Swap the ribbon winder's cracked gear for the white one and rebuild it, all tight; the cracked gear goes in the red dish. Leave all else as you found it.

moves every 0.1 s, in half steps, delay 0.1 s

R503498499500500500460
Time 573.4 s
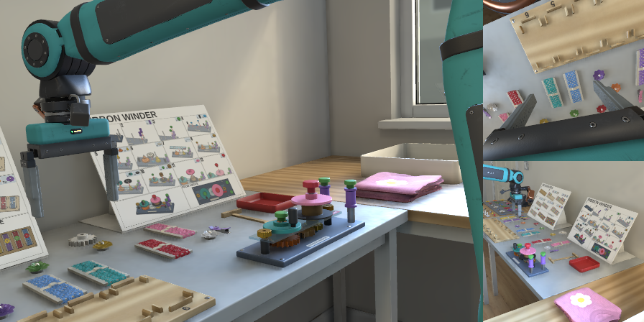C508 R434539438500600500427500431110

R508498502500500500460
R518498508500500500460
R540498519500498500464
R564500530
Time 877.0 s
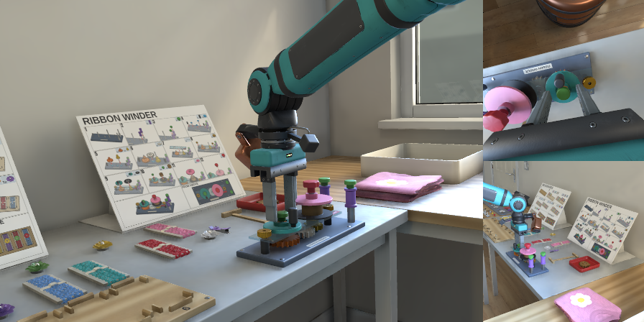C508 R515558479500600500433500425059

R501434498
R501416498
R501406498
R503412499500500500540
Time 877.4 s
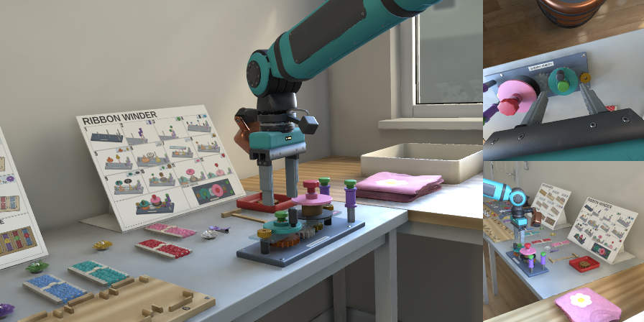C508 R515546479500600500433500425063

R503430499500500500540
R501454498500500500540
R501478498500500500522
hold
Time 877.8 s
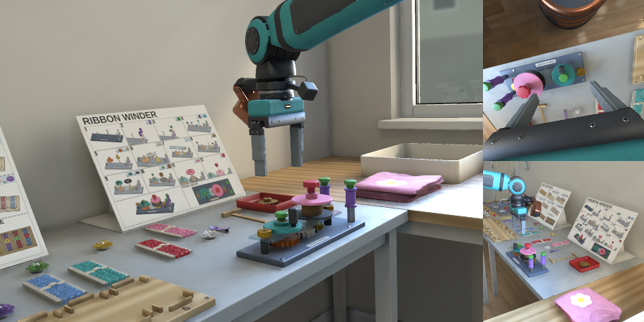C508 R515535479500600500433500425103

hold
R501498498
hold
hold
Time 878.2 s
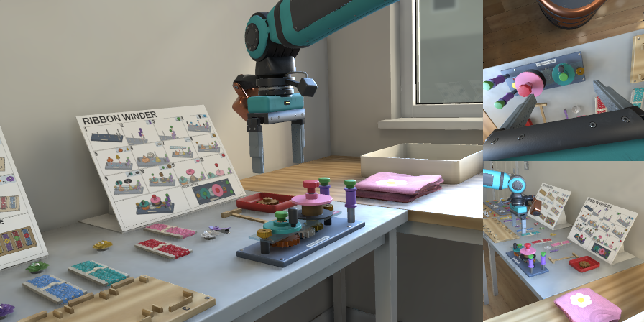C508 R515535479500600500433500425110

hold
hold
hold
hold
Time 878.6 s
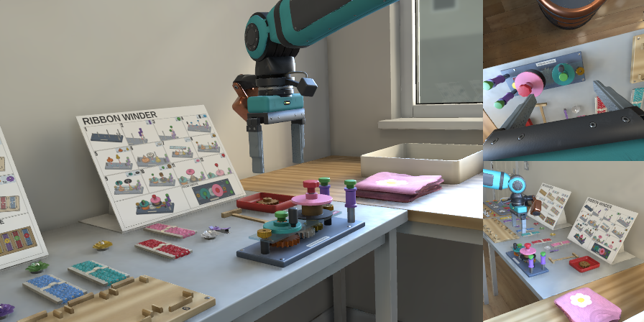C508 R515535479500600500433500425110

hold
hold
hold
hold
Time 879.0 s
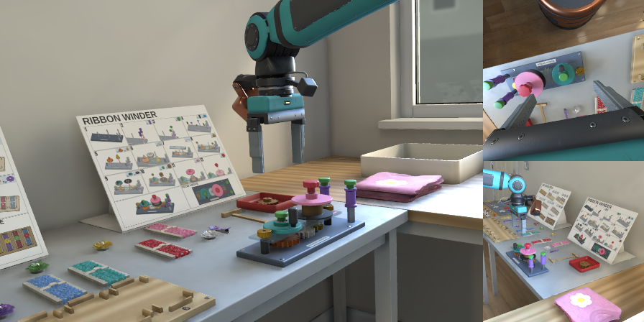C508 R515535479500600500433500425110

done
